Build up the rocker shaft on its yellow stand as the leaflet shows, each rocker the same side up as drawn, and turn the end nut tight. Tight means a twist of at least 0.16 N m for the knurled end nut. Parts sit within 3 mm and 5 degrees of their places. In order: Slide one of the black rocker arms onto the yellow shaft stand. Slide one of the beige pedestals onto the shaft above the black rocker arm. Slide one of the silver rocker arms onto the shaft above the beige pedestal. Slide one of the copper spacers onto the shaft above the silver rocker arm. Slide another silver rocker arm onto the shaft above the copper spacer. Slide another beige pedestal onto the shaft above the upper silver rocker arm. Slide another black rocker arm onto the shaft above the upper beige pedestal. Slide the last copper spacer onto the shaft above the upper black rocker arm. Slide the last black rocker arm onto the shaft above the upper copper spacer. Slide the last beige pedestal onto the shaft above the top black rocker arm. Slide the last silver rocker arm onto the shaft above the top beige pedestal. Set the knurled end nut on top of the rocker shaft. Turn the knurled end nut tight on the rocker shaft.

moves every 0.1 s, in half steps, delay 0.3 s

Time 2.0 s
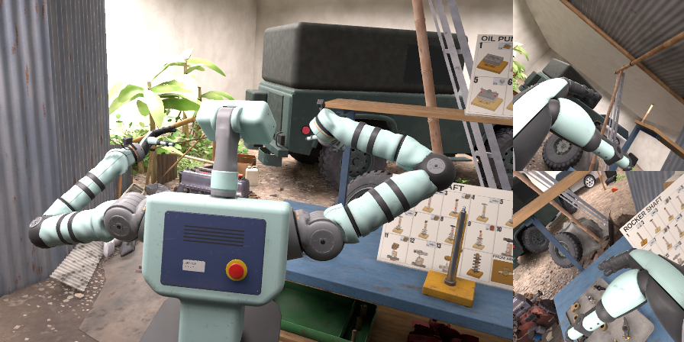C515 R552567577461537584591529529080t513490603i518589604m503590605e609565492 L431573605598485511516536408081t513510603i518411604m503411605e360631529

B525544495
B522539496
B519534496
B516529497
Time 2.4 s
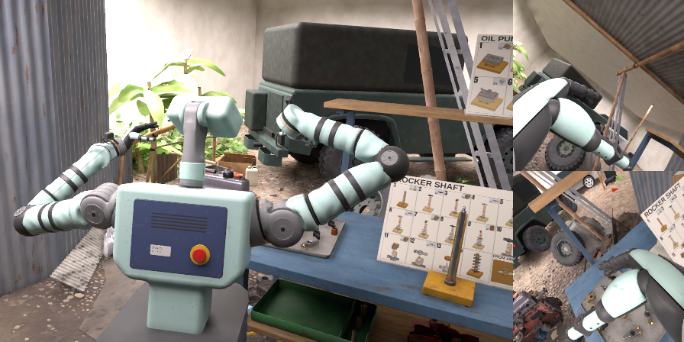C515 R533567592463537585592529528080t513490603i518589604m503590605e588565506 L412573622598485509514536408081t513510603i518411604m503411605e339631547

B513523498
B510517498
B507511499
hold
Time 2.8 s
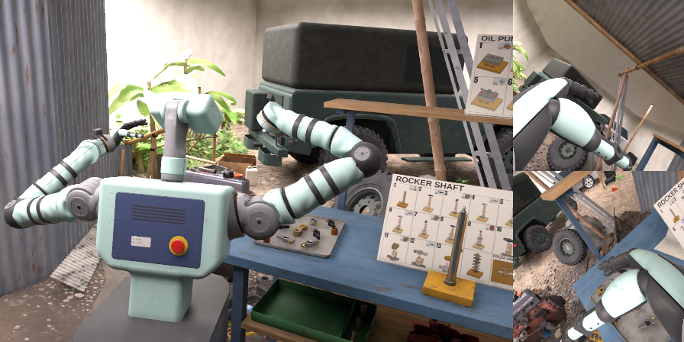C515 R520567601463537585592529527080t513490603i518589604m503590605e573565515 L400573632599485508513536408081t513510603i518411604m503411605e325631559

hold
hold
hold
hold
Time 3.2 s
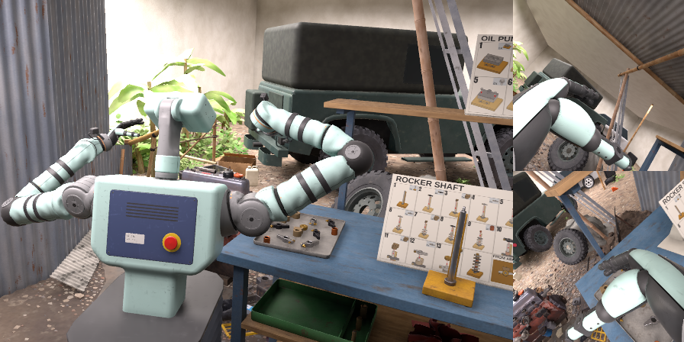C515 R517567603464537586592529526080t513490603i518589604m503590605e569565519 L397573635599485508513536408081t513510603i518411604m503411605e321631563

hold
hold
hold
hold
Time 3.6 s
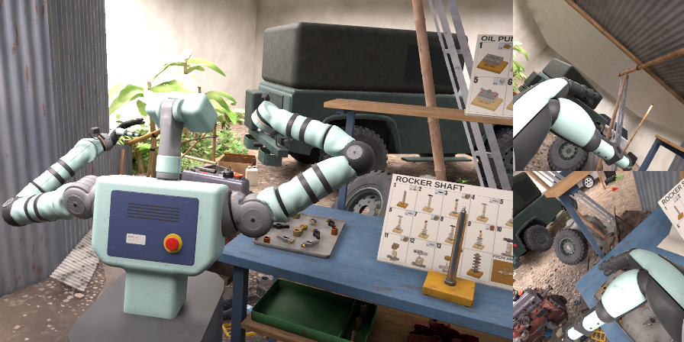C515 R518567603464537586592529527080t513490603i518589604m503590605e569565519 L398573635599485508513536408081t513510603i518411604m503411605e321631563

R501492496 L501492496
R500478494e492472482 L500476494e499480497
R498460493e485442466 L498458493503500499500e502462494
R497448490503500499500e481426460 L499448491e502452494
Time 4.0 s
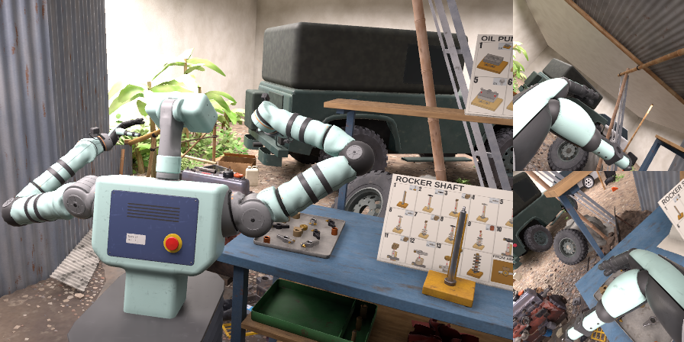C515 R518567603464537586592529527080t513490603i518589604m503590605e569565519 L398572635599485508513536408081t513510603i518411604m503411605e321631563

R499446491e477426461 L498446493e503448497
R501452496e475430465 L501454498e504454500
R503462503e477434470 L501462503e506462500
R502470505e476434474 L500468504497500501500e509470499
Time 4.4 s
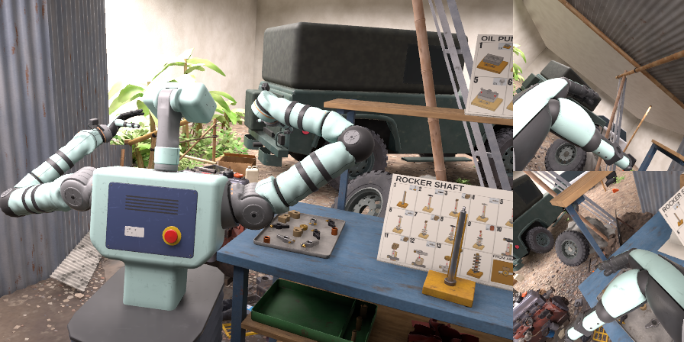C515 R517556602464536586592528527080t513490603i518589604m503590605e564550510 L397561634598484507513538408081t513510603i518411604m503411605e321620562

R501480503497500501500e476434474 L502480505e512480496
R502492501e481458482 L501494503e508492497
Le503500499
hold
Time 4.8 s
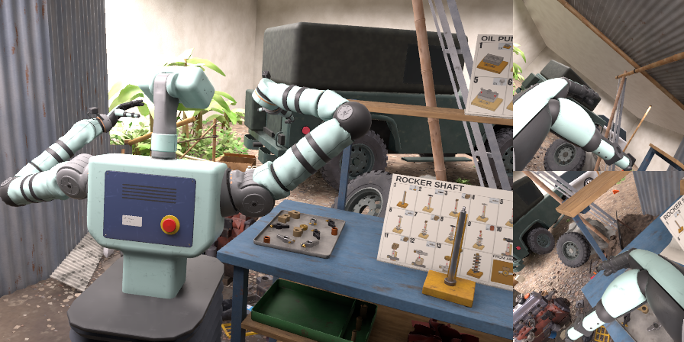C515 R517549603464537586592529527080t513490603i518589604m503590605e560539505 L398555635599485507513537408081t513510603i518411604m503411605e322614562

hold
hold
hold
R510494495500504504500
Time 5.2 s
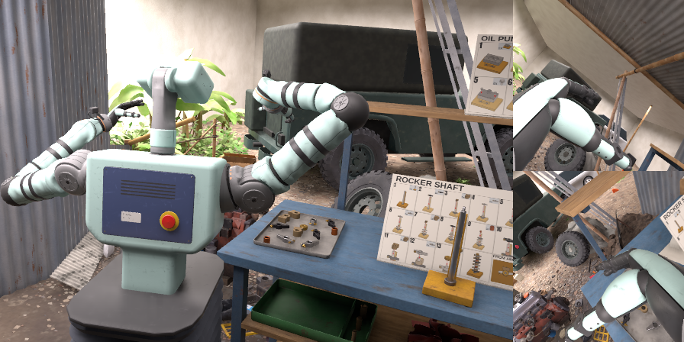C515 R518550603464537585592529526080t513490603i518589604m503590605e558533503 L398556635599485508513537408081t513510603i518411604m503411605e323613562

R531494497501510515500
R554498499501518526500
R576504504500526539500e532540500
R594518506495532552500e539552504
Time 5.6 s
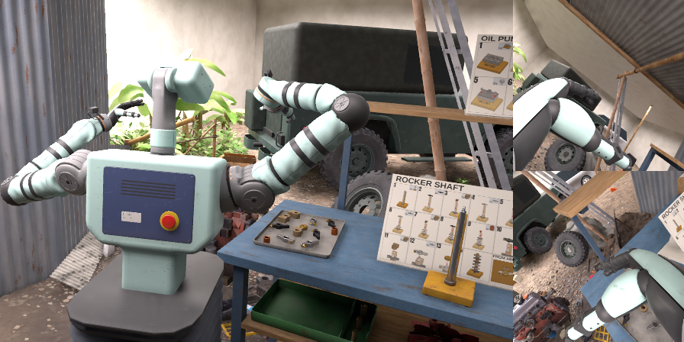C515 R519549603464536586592532524080t513490603i518589604m503590605e558534503 L397555635599485508513537408081t513510603i518411604m503411605e323613562

R599538510489536562500e547564516
R592562516484538569500e548574531
R577592523474538573500e545584550
R547618533463534574500e538590573
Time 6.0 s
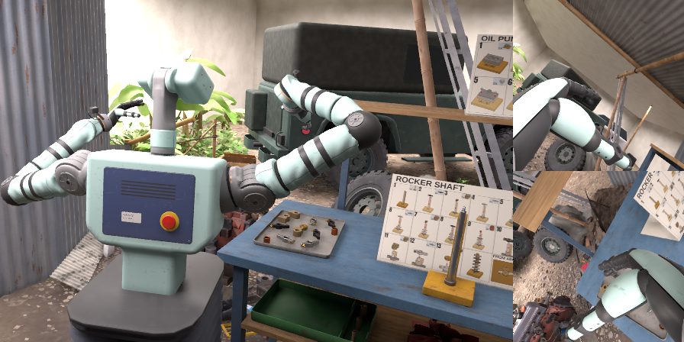C515 R537552605472528592578562505080t513490603i518589604m503590605e567544504 L398555635599485508513537408081t513510603i518411604m503411605e323613562

R514636542455528562500e525584591
R478644547448514540500e509576611
R450644545443500519500e493562617 Le502504501
R432638536444492500500e475540621
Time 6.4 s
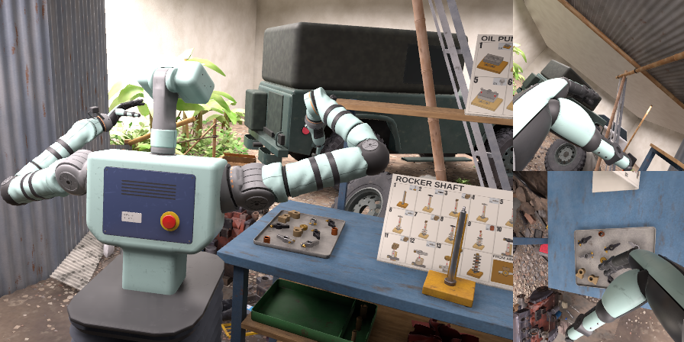C515 R551579614479539589527590466080t513490603i518589604m503590605e578567520 L398555635599485508513537408081t513510603i518411604m503411605e323613562

R421628527447486486500e463532619
R417610515451484477500e448516617
R422594506454482469500e434502614
R434570500459482461500e426486602
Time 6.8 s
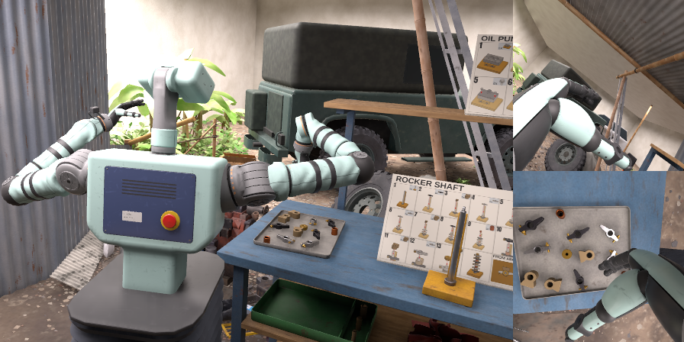C515 R540608621474568568523573436080t513490603i518589604m503590605e575576540 L398555635599485508513537408081t513510603i518411604m503411605e323613562

R448554495466486455500
R465534495475488454500
R480518497483490455500
R490506498488492459500
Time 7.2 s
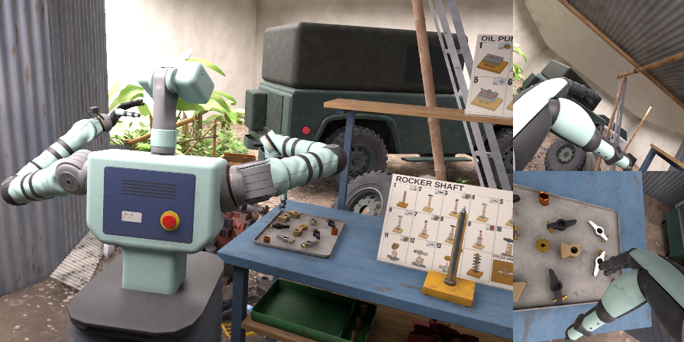C515 R524629622488592538548538421080t513490603i518589604m503590605e562577564 L398555635599485508513537408081t513510603i518411604m503411605e323613562

R496498500492494465500
R499494502496496471500
R502492501498498478500
hold
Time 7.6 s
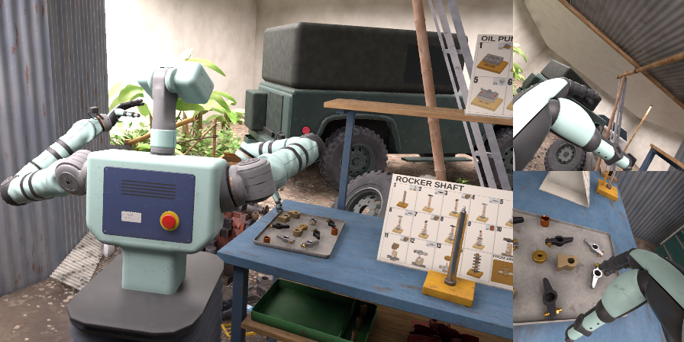C515 R520633622518595526561510422080t513490603i518589604m503590605e546571577 L397555635599485508513537408081t513510603i518411604m503411605e323613562

R501496496501500496500
hold
hold
hold
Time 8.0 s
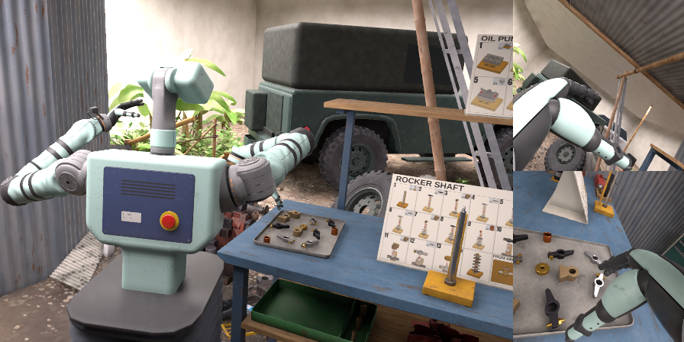C515 R521632622530592525563500422080t513490603i518589604m503590605e539568581 L397555635599485508513537408081t513510603i518411604m503411605e323613562

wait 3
R503496497
hold
R501496496
hold
hold
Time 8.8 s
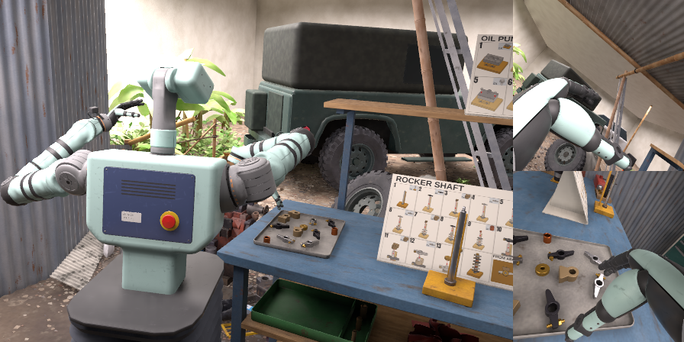C515 R521632622531592525563500422080t513490603i518589604m503590605e539568581 L397555635599485508513537408081t513510603i518411604m503411605e323613562

Rm500498500
Ri498500500m500484499
Ri496500500m500463488
Ri496500500m501453468
Ri497500500m502463463
Rm501483472
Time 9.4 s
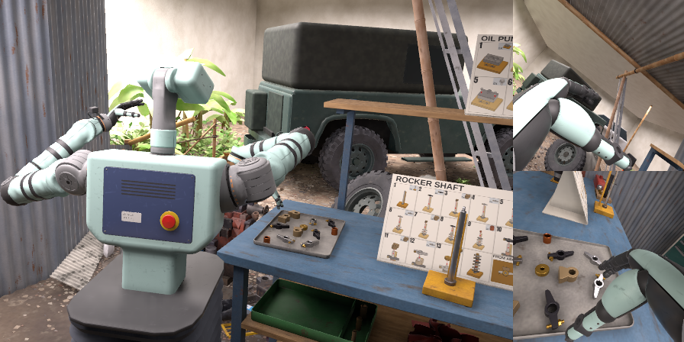C515 R521632622531592525563500422078t513490603i516589604m503573603e539568581 L397555635599485508513537408081t513510603i518411604m503411605e323613562

hold
Rm500498494
Rm500500496
R504506501t500506501i500495501
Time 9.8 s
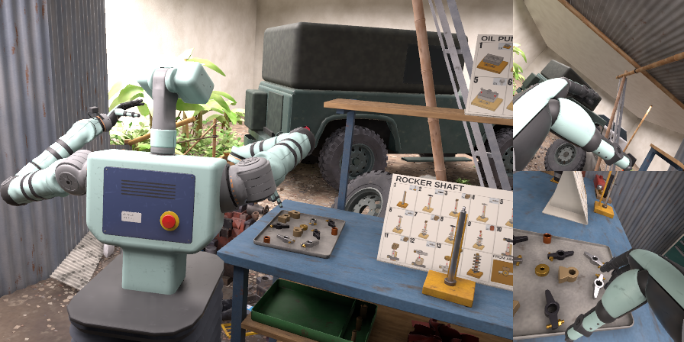C515 R521632622531592525563500422061t513490603i513589604m505537568e539568581 L397555635599485508513537408081t513510603i518411604m503411605e323613562

R506520507t500511501i500489501e489504506
R511540515t500512501i500488501e483512511
R515562523t500513500i500487500e478534517
R515562521t500512500i500494500e486546514
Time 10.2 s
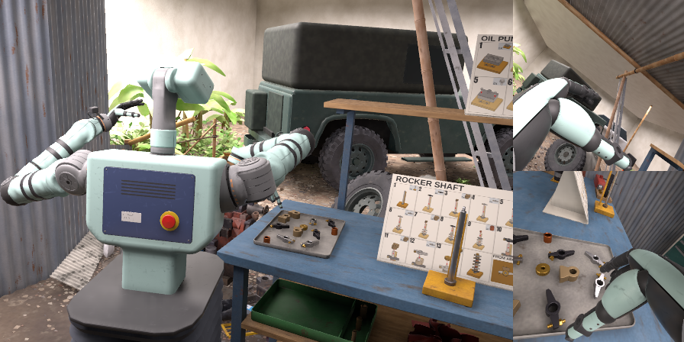C515 R521634623531592525563500422056t513492604i513586605m505537563e539568581 L397555635599485508513537408081t513510603i518411604m503411605e323613562

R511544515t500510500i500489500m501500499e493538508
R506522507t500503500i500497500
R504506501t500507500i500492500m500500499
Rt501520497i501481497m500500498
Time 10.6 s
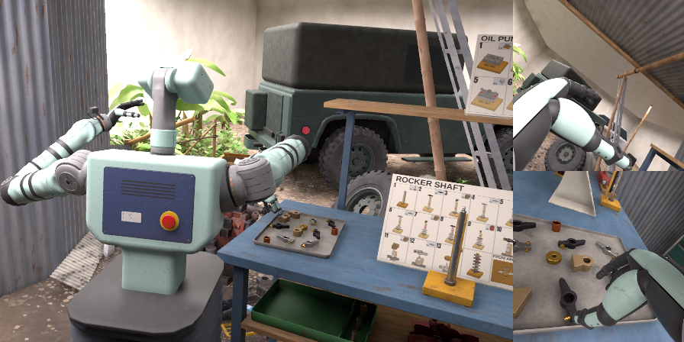C515 R524647628531592524563500422032t513509605i513571605m505537563e535576584 L397555636599485508513537408081t513510603i518411604m503411605e323613562

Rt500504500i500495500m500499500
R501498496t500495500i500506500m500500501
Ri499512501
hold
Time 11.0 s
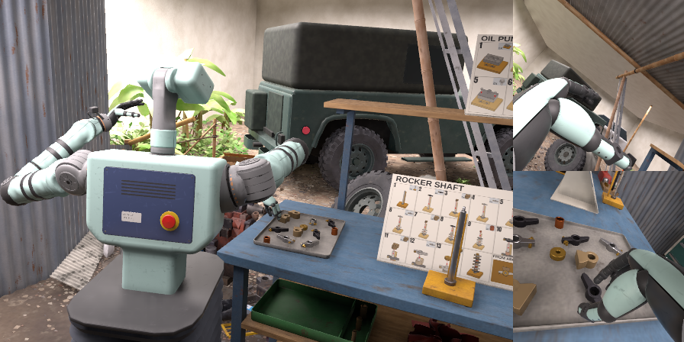C515 R524648629531592525563500422014t513520604i514558604m505537561e535577585 L397555635599485508513537408081t513510603i518411604m503411605e323613562

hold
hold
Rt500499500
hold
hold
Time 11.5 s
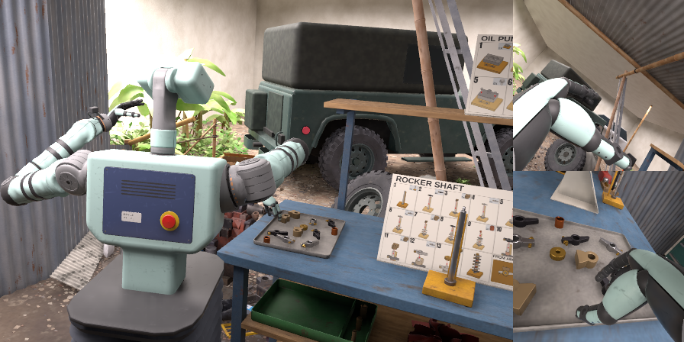C515 R524648628531592525563500422029t513511604i513568605m505537562e535577584 L397555635599485508513537408081t513510603i518411604m503411605e323613562

R500496489502498507500t500504500i500496500
R500492477503498514500t500509499i500492499m500500499
R502488462506498524500t500502500i500498500m500499500
R499488452508496529500t500506500i500494500
R501490460508496524500t500499501i500501501
R500490472504498517500t500499500
